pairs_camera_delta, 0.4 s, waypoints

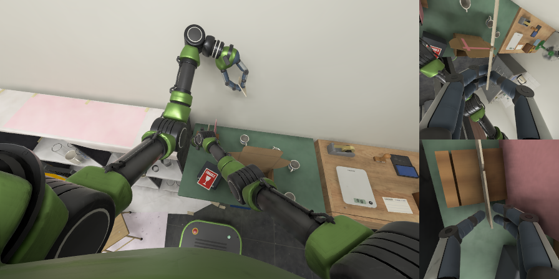R -32 42 1054, 24 25 94, 96 10 -27, 13, tips 0 -15 145, 12 14 147, -12 14 147. L 122 -215 679, 52 71 48, 85 -36 -39, 0, tips 0 8 145, 12 -7 146, -12 -7 146. Base. Camera 984, 0 -51 -86

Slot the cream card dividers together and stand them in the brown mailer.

R: position x=+0 y=+0 z=-1 grip=-9 thumb thumb_x=+0 thumb_y=+4 thumb_z=+0 index index_x=+0 index_y=-6 index_z=+0 middle middle_x=+0 middle_y=-5 middle_z=+0 | L: position x=+0 y=+0 z=+0 thumb thumb_x=+0 thumb_y=-14 thumb_z=-7 index index_x=+0 index_y=+11 index_z=-5 middle middle_x=+0 middle_y=+12 middle_z=-6 | base forward=+0 left=+0 turn_left=+0.0
